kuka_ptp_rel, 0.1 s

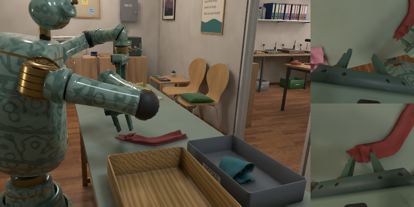R joints 87 16 -89 125 107 -127 96, 387 -24 48, 27 -2 -96, 78 -58 23, 45. L joints 123 51 -92 121 148 -118 81, 420 206 211, 1 0 -100, -50 -87 -1, 60. Torso joints 247. Base. Camera 162 -1093 469, 30 91 -28, 95 -31 2

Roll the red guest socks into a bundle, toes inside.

R: PTP_REL {A1 0.28, A2 0.13, A3 1.52, A4 -1.34, A5 3.15, A6 1.22, A7 -1.78}
R: GRIP(49.4)
